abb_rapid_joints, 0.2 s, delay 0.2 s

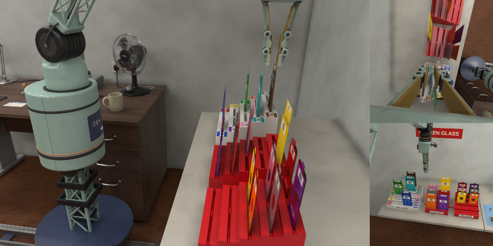R joints 13 33 84 1 63 76, 837 -188 343, 0 1 -100, -100 -1 0, 18. Torso joints 163. Base. Camera 731 -1137 535, -16 90 -40, 99 17 0
MoveAbsJ [13.3,33.2,84.5,0.5,62.7,76.1], vmax, fine, tool0;
g_MoveTo 17.9;
Set_torso [162.5];
Set_base [0.0,0.0,0.0];

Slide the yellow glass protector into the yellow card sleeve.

MoveAbsJ [19.8,35.4,82.8,-0.6,62.8,70.1], vmax, fine, tool0;
Set_base [0.1,0.0,0.0];
